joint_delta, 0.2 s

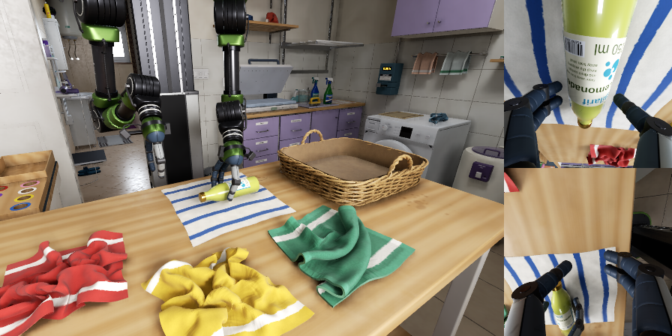R joints -16 -22 140 -11 -79 -165, 356 -163 982, 0 0 -100, -100 0 0, 46, tips 0 -32 146, 12 31 147, -12 31 147. L joints -28 -6 113 -7 -65 -146, 450 1 915, 0 -27 -96, 100 0 0, 75, tips 0 47 145, 12 -45 147, -12 -45 146. Torso joints 699. Base. Camera 1108 -289 1263, -80 47 -36, 51 86 0

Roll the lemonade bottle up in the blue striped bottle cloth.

R500500500500500500499t500500500i500500501m500500501 L500500500500500500503t500502500i500498500m500498500 B500500500
